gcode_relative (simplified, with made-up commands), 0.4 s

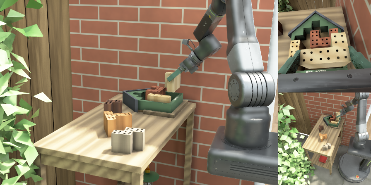R 417 -393 151, 73 -3 -68, -4 -100 0, 100. Base. Camera 30 1202 525, 32 -91 -27, -94 -33 1

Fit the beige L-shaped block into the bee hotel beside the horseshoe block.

G91 G1 X1.8 Y1.0 Z-10.1 A0.0 B0.0 C0.0 S90.2
